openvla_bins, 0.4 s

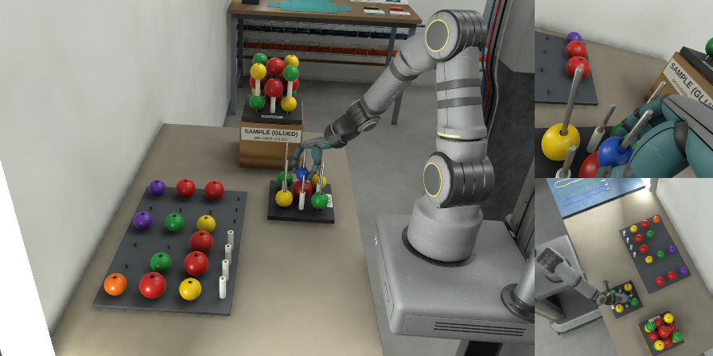R 91 -15 1262, -27 92 27, -73 -38 56, 32, tips 13 16 105, 18 60 105, 3 61 105. Base. Camera 747, 4 -85 -53

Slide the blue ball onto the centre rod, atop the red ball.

129 105 114 128 128 128 124 128 125 128 128 132 128 128 130 128 128 128 128
